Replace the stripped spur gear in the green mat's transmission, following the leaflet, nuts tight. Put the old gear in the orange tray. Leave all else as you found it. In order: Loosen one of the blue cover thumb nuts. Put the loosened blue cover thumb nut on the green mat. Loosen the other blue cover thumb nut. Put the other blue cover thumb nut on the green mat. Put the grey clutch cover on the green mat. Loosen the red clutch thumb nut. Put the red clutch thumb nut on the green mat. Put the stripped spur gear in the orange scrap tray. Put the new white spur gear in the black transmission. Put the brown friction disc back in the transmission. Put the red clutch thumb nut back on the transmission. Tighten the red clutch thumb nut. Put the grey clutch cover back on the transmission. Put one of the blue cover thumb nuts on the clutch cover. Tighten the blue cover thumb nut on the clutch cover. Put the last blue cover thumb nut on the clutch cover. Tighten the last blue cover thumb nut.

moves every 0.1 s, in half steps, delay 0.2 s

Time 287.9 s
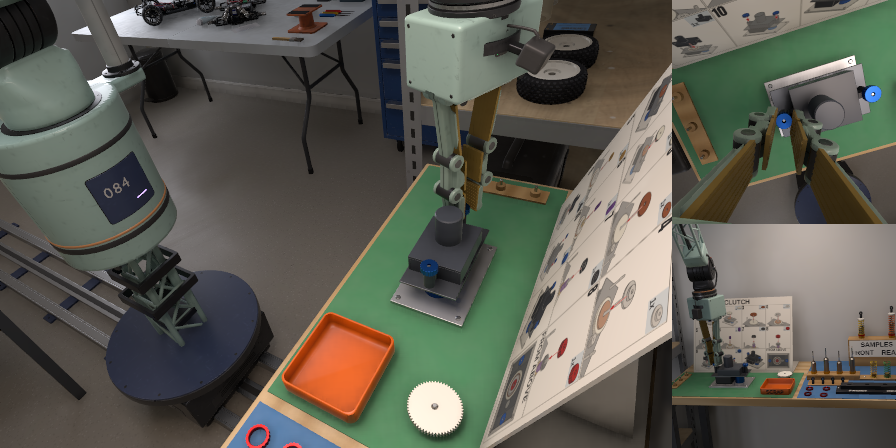C540 R528595367499600497421497439022e453427403

R502500499
hold
hold
hold
hold
R500498500499532498500
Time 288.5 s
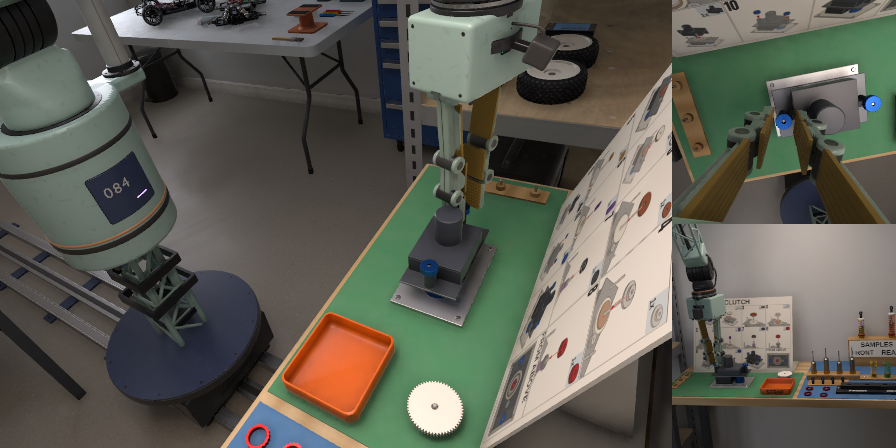C540 R528595367498600497424496435029e453428404

R500496500499564498500
R500496500499580496500
R500498500499580496500
R498496501499580498500
R500496500499580498500
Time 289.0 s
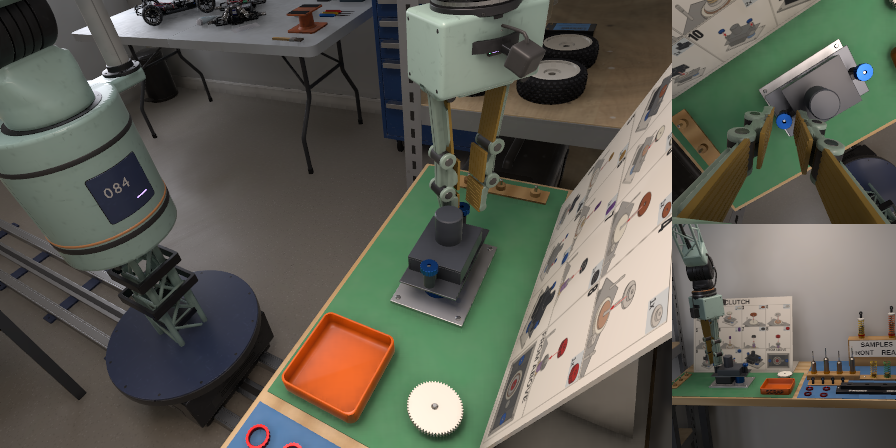C540 R528594367499600497403498474029e453427404

R502496499498582499500
R500496500498580499500
R500496500499580498500
R500496500499580496500
R500496500499580496500
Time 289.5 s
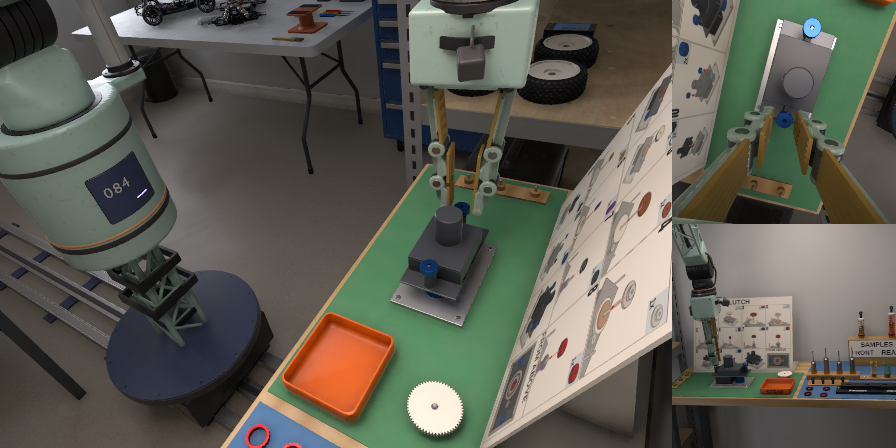C540 R528593367498600497408500539029e452427404

R501496502498580499500
R500496500499580498500
R500498500499580498500
R498496499499580498500
R500498500499580498500
